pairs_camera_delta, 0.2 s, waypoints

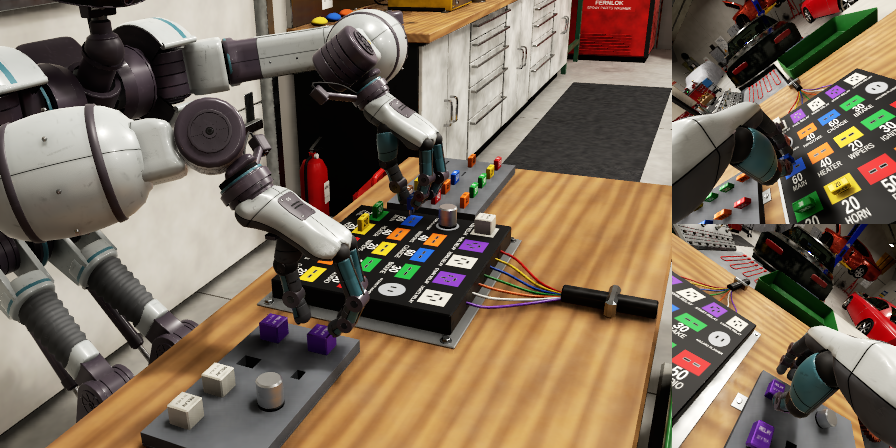R -19 110 908, 6 92 38, 89 12 -44, 32, tips 21 32 153, 34 84 155, 9 85 155. L 126 -49 1230, 9 92 37, -88 -10 45, 4, tips 21 -47 153, 33 -71 154, 9 -71 154. Base. Camera 525, -4 -92 -39

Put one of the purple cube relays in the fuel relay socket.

R: position x=+1 y=+18 z=+9 rotation rx=-0.3 ry=-0.1 rz=-0.2 grip=-1 thumb thumb_x=+0 thumb_y=+1 thumb_z=+0 index index_x=+0 index_y=+0 index_z=+0 middle middle_x=+0 middle_y=-1 middle_z=+0 | L: position x=+0 y=+10 z=+5 rotation rx=+0.2 ry=-0.6 rz=-0.5 grip=-4 thumb thumb_x=+1 thumb_y=-15 thumb_z=-5 index index_x=+0 index_y=+7 index_z=-2 middle middle_x=-1 middle_y=+7 middle_z=-3 | base forward=+0 left=+0 turn_left=+0.0
